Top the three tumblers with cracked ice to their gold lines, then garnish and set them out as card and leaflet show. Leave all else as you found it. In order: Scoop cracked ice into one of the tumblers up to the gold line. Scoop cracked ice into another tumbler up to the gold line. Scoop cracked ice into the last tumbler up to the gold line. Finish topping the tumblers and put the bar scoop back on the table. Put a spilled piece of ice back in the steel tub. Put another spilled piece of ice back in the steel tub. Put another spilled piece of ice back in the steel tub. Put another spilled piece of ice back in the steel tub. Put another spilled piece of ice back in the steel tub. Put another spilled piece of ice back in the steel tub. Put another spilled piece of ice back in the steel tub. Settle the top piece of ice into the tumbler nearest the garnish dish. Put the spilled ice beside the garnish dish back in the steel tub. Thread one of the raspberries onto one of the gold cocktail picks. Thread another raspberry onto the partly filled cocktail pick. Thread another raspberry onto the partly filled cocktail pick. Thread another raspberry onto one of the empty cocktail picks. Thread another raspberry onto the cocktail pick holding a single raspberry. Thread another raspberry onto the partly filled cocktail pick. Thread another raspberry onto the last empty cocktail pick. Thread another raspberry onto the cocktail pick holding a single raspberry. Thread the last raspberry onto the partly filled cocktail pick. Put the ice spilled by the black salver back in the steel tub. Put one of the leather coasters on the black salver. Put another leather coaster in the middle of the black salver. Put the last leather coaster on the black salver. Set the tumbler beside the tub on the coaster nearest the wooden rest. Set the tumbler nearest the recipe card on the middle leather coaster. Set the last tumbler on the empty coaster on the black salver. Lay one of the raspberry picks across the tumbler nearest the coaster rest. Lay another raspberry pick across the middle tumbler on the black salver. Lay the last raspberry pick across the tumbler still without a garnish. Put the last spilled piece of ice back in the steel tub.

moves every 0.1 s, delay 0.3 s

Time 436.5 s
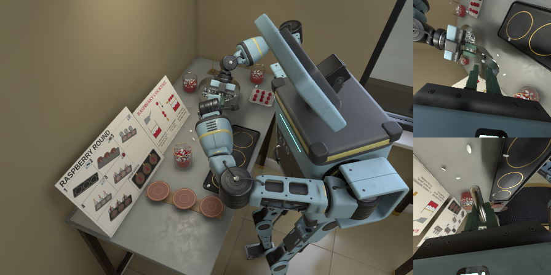C547 R513737510478575438597511479015e594673568 L510715486511566574490575434017e521685372

L499492490
hold
hold
hold
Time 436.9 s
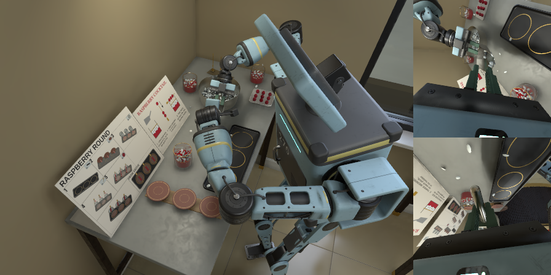C547 R513737510478575438597511479015e594673568 L508709477512560579491580441017e521687360

L501505499502500498507e501503497
L502510498504499497513e502510494
L503516498505497496500e502519491
L503521498505497494500e503524491
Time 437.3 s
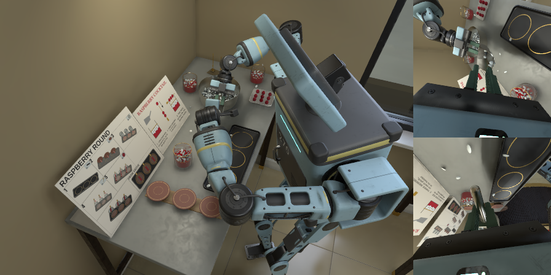C547 R513737510478575438597511479015e594673568 L509709477512559580492581441018e521687360

L503519502505498495500e503521496
L503514506504498497500
R500500500 L503513511
L503510514
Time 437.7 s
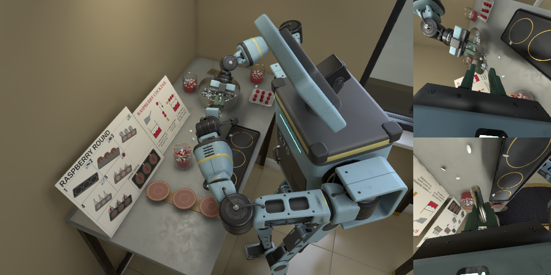C547 R513737510478575438597511479015e594673568 L510716477513553584499585447030e522695356

L502507512
L501505508
L500503504
hold
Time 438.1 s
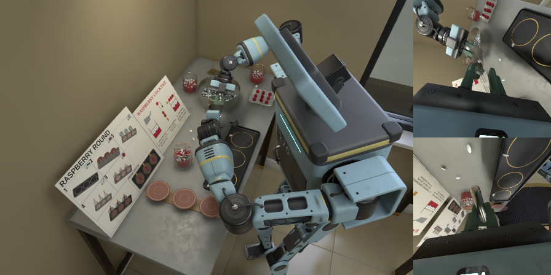C547 R513737510478575438597511479015e594673568 L511721482513550586502586450030e523699359

hold
L500500500500500500496
hold
L500500500500500500496
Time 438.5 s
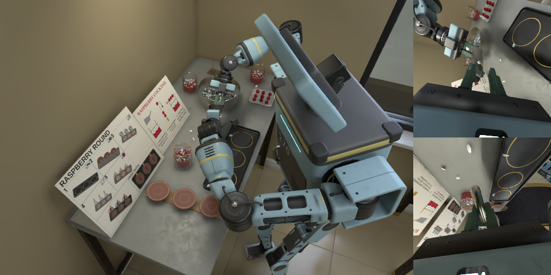C547 R513737510478575438597511479015e594673568 L511723483513550586502586450030e523700361

L500499500500500500496
hold
L501500500500500500496
hold
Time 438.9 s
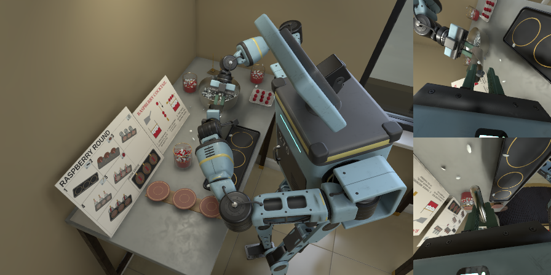C547 R513737510478575438597511479015e594673568 L511723483513550586502586450026e523700361

L500500500500500500496
hold
L500500500500500500496
hold
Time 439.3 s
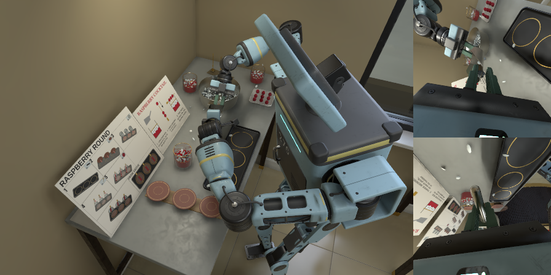C547 R513737510478575438597511479015e594673568 L512722483513550586502586450014e523700361

L500500499500500500497
hold
hold
hold
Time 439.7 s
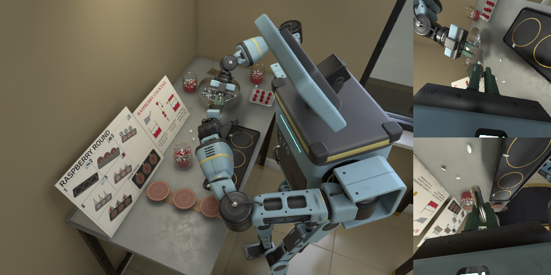C547 R513737510478575438597511479015e594673568 L512722483513550586502586450010e523700361

hold
hold
hold
hold
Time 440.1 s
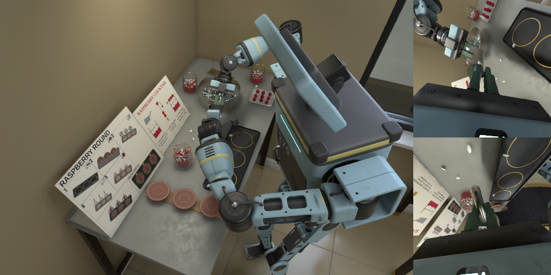C547 R513737510478575438597511479015e594673568 L512722483513550586502586450010e523700361

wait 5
L499499498
L499497495
L499495491
L498493489
L498491491499501501500
L498488496498502502500
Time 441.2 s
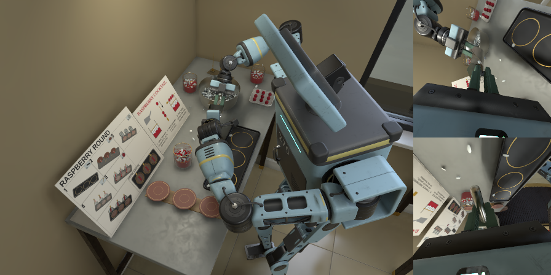C547 R513737510478575438597511479015e594673568 L511722482513550586502586450010e523700360

L497483502496502504500
L497482507493503506500
L499488511492503505500
L500497515492502504500
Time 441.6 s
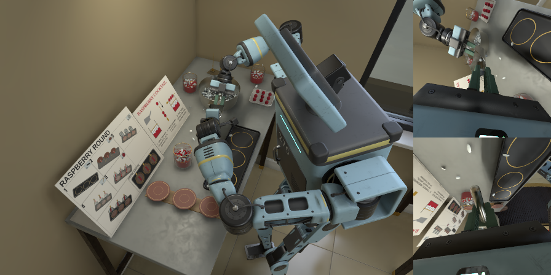C547 R513737510478575438597511478015e594673568 L510717479513552584499585448010e523697358

L501507518492501503500
L503513519492500502500e502488526
L503513516494499501500e502491522
L502508511496500501500
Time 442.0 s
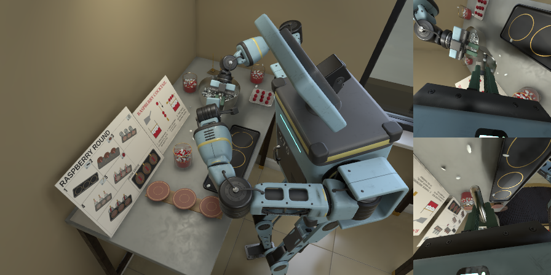C547 R513737510478575438597511479015e594673568 L510713483513561578492579439010e521688366

L501505505497500500500
hold
L500500500
hold
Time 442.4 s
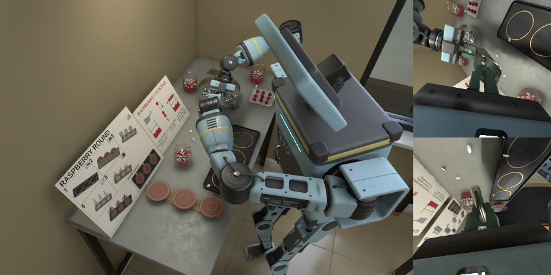C547 R513737510478575438597511479015e594673568 L511718490512569571490572432010e522685375

hold
hold
L500500500500500500507
hold
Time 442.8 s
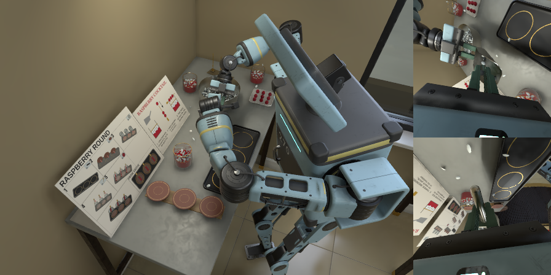C547 R513737510478575438597511479015e594673568 L511718490511570571490572431010e522684376

hold
hold
hold
hold
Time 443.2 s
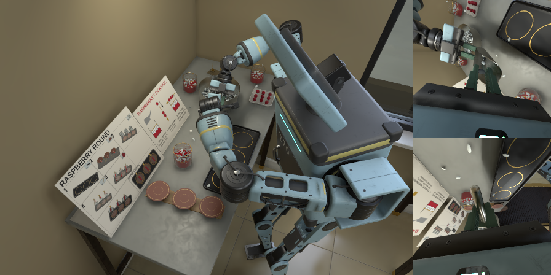C547 R513737510478575438597511479015e594673568 L511718490511570571490572431017e522684376

hold
hold
hold
hold
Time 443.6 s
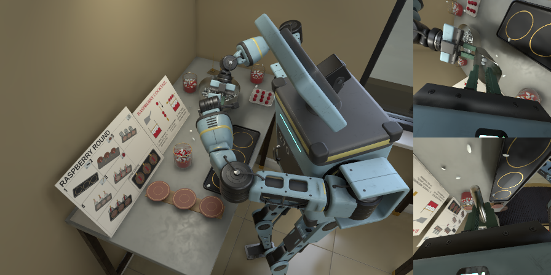C547 R513737510478575438597511479015e594673568 L511718490511570571490572431017e522684376

L500499499501500500500
L499494492503500500500
L497489483505500499500
L495486478506500499500
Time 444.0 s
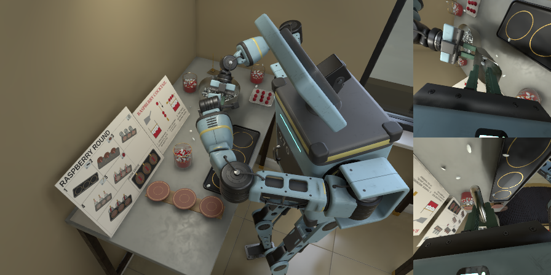C547 R513737510478575438597511479015e594673568 L511718490511570571490572431017e522684376

L496485477506500499500
L497485480506500499500
L498489483505500499500
L499494490
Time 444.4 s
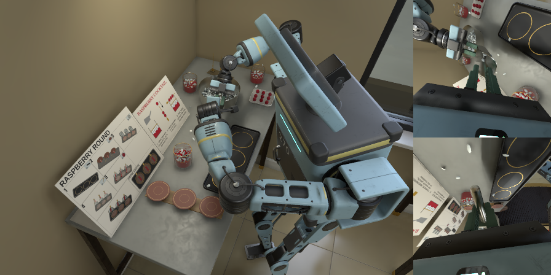C547 R513737510478575438597511479015e594673568 L509713483512564576491577437017e521686368

L499498497501500500500
hold
hold
L499505500502501500508
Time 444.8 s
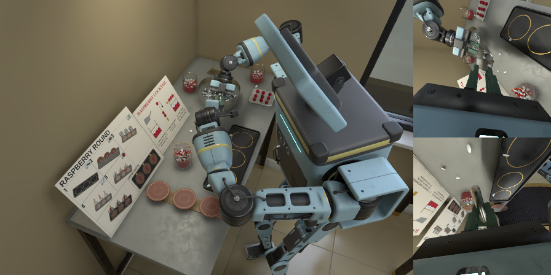C547 R513737510478575438597511479015e594673568 L509709477512559580492581441017e521688359

L498511499504501500513e501511496
L497518499506501501500
L497521500507501502500
L499520505505501501500
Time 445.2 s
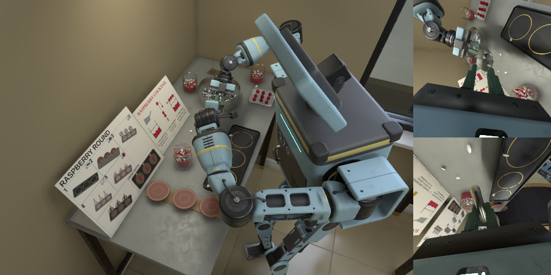C547 R513737510478575438597511479015e594673568 L508711477513557581491582444030e522689359

L500515509503501500500
L502511514
L502510515
L502507512
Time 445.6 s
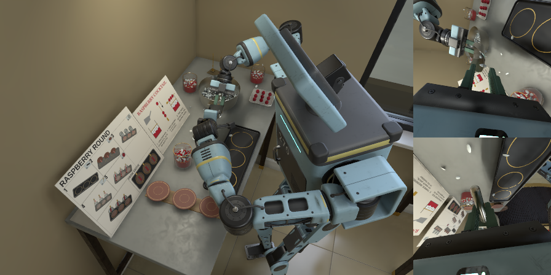C547 R513737510478575438597511479015e594673568 L507719478513551585489586451030e523698358

L502505509
L501503505
hold
hold
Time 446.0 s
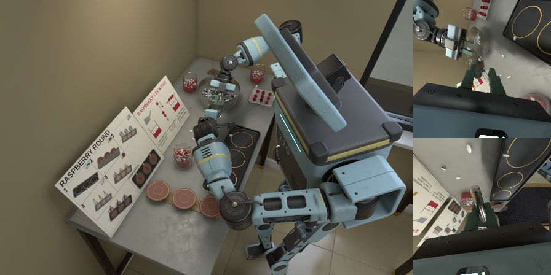C547 R513737510478575438597511479015e594673568 L508722484514550586489587451030e524702363

L500500499500500500496
hold
L500500500500500500496
hold
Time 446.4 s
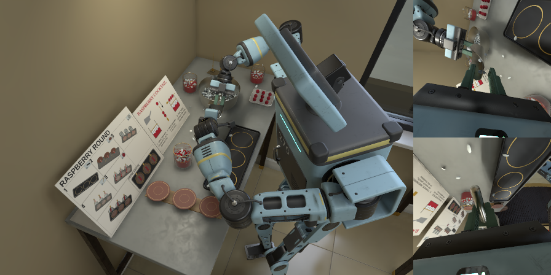C547 R513737510478575438597511479015e594673568 L509723485514550586489587451030e524702364

L500500500500500500496
hold
L500500500500500500496
hold
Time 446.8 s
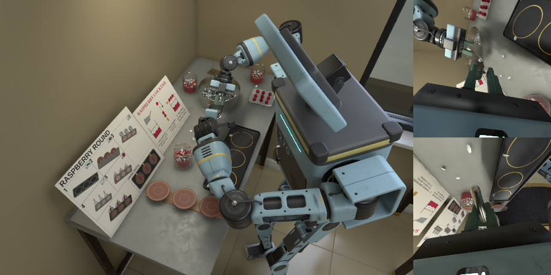C547 R513737510478575438597511479015e594673568 L508723485514550586489587451022e524702364

L500500500500500500496
hold
L500500500500500500497
hold
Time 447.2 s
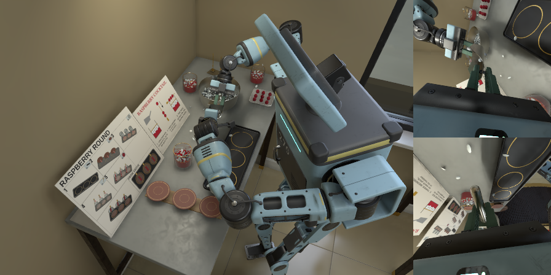C547 R513737510478575438597511479015e594673568 L508723485514550586489587451011e524702364

hold
hold
hold
hold
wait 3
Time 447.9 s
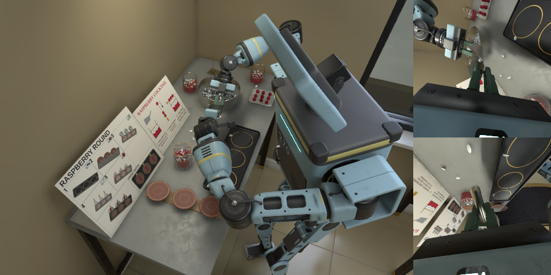C547 R513737510478575438597511479015e594673568 L508723485514550586489587451010e524702364

hold
hold
hold
L500498497
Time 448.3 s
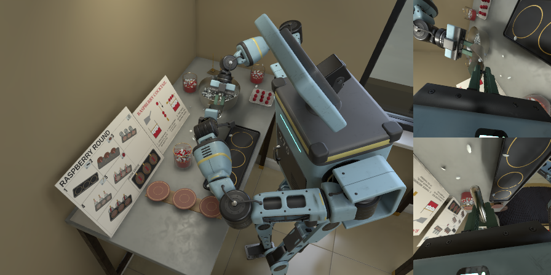C547 R513737510478575438597511479015e594673568 L508723485514550586489587451010e524702364

L499497495
L498495492
L499494490
L499494490
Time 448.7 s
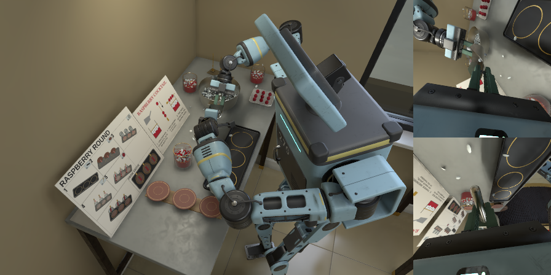C547 R513737510478575438597511479015e594673568 L509723484514550586489587451010e524702364

L498493491
L500489494498499500500
L502486499496499500500
L504483504494499499500e495473507
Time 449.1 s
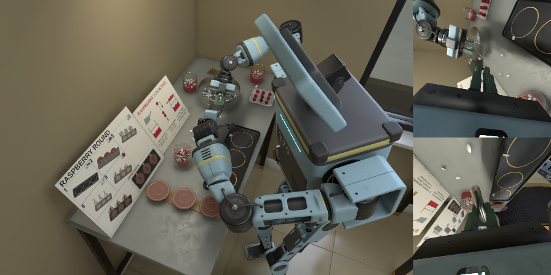C547 R513737510478575438597511478015e594673568 L508721480514550586489587451007e523701360

L504483507492499499500
L504491511492499500500
L504502515492500500500
L503510517492500501500
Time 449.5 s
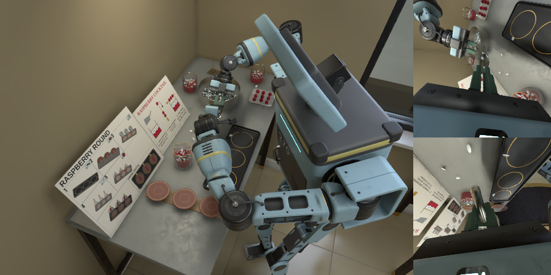C547 R513737510478575438597511479015e594673568 L508715480513555583490584446007e522694360

L503513518493500501500
L503511515494500501500
L502508510496500501500
L501504505498500501500
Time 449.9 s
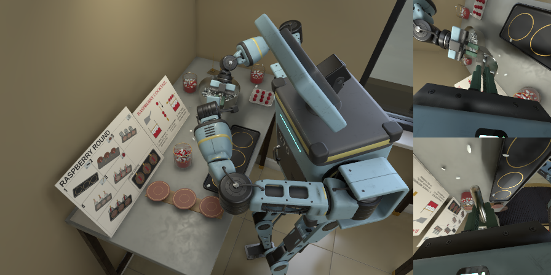C547 R513737510478575438597511479015e594673568 L510714486512565575491576436007e521686369

L500502501
hold
hold
L500499500500500500510
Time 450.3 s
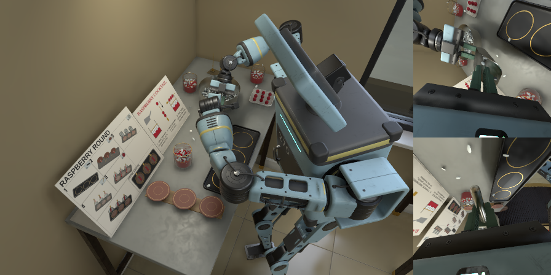C547 R513737510478575438597511479015e594673568 L511718490511569571489572431007e522685376

hold
L500500500
hold
hold
hold
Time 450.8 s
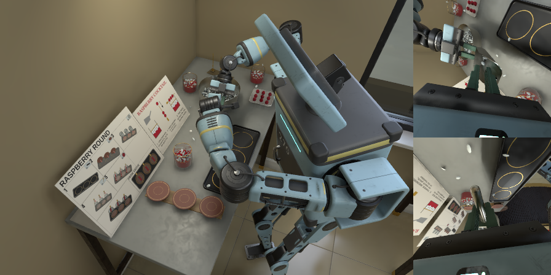C547 R513737510478575438597511479015e594673568 L511718490511570571489572431017e522684376

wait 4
L500499498
L499494491503500499500
L497488484505500499500
L496486479506500499500
L496485478507500499500
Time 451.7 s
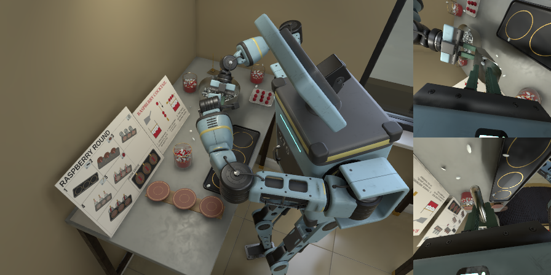C547 R513737510478575438597511479015e594673568 L511718490511569571489572432017e522685376

L496486479506500499500e499503474
L498488483505500499500e500501479
L499493491
L500498497
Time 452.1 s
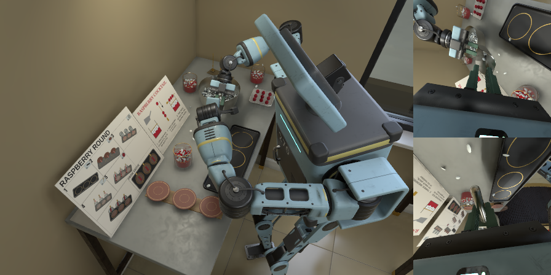C547 R513737510478575438597511479015e594673568 L509712481512562578491579439017e521687365

hold
hold
L498506500502500500509
L497513500505501501513
L497520499506502502500
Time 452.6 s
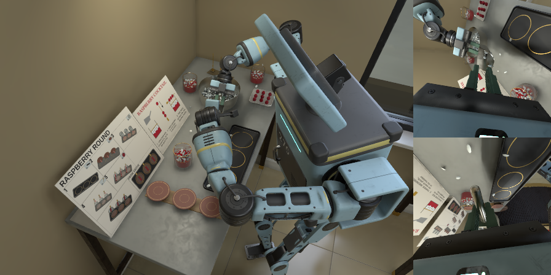C547 R513737510478575438597511479015e594673568 L509709477512559580491581442017e521687359

L497522501507502502500
L498520507505501501500
L500515513
L503512517501500500500
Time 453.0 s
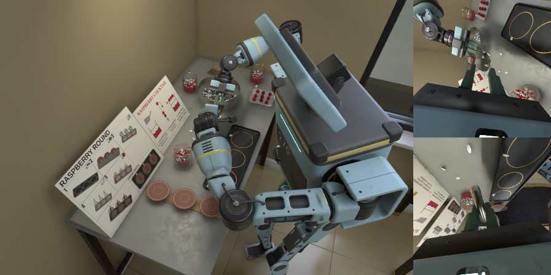C547 R513737510478575438597511479015e594673568 L508714477513554583489584447030e522694358

L503511517
L502508514
L501505509
L501503505
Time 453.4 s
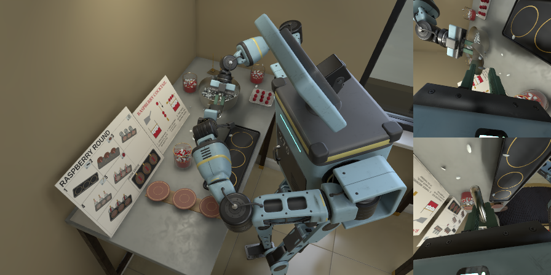C547 R513737510478575438597511479015e594673568 L508721482513550585488586451030e523701362

hold
hold
L500500500500500500496
hold
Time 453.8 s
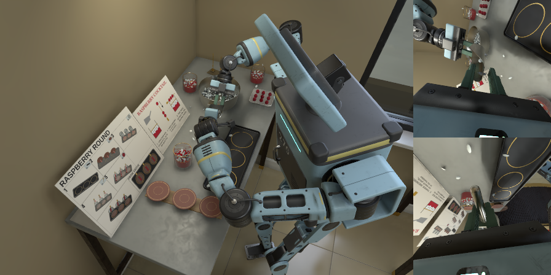C547 R513737510478575438597511479015e594673568 L508724486513550586488586451030e524702366

L500500500500500500496
L500500500500500500496
hold
L500500500500500500496
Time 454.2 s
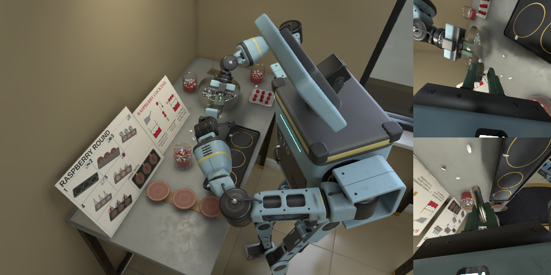C547 R513737510478575438597511479015e594673568 L509724487513550586488586451026e524702366

hold
L500500500500500500496
hold
L500500500500500500496
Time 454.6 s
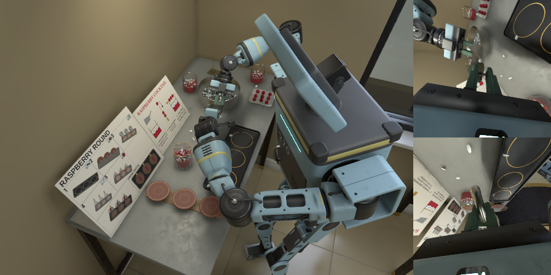C547 R513737510478575438597511479015e594673568 L508724487513550586488586451018e524703366

hold
L500500500500500500497
hold
hold
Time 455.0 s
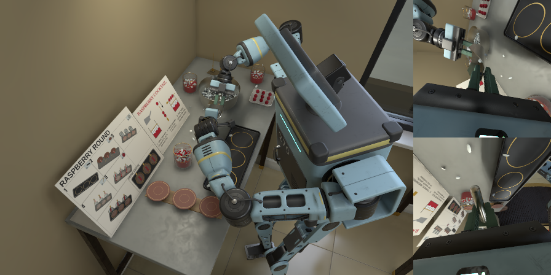C547 R513737510478575438597511478015e594673568 L508724487513550586488586451010e524703366

hold
hold
hold
hold
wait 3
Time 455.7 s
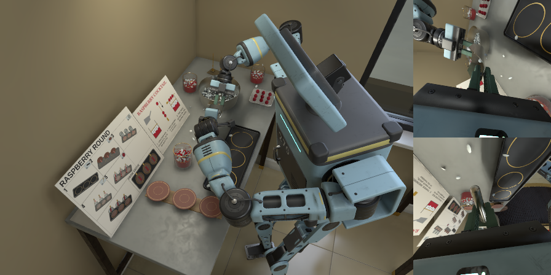C547 R513737510478575438597511478015e594673568 L508724487513550585488586451010e524703366

hold
hold
hold
hold
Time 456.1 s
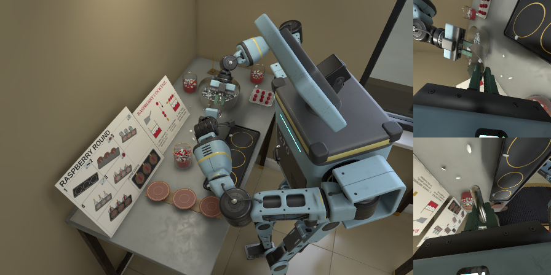C547 R513737510478575438597511478015e594673568 L508724487513550585488586451010e524703366

hold
hold
hold
hold
hold
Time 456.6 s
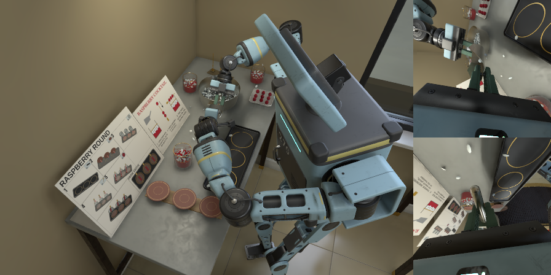C547 R513737510478575438597511478015e594673568 L508724487513550585488586451010e524703366

hold
hold
hold
hold
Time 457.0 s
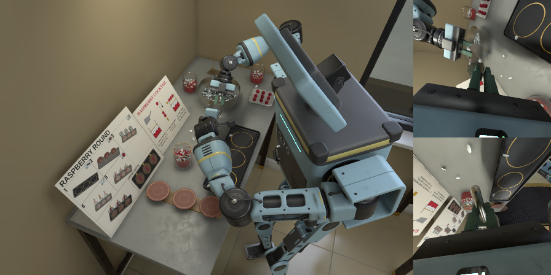C547 R513737510478575438597511478015e594673568 L508724487513550585488586451010e524703366

hold
hold
hold
hold
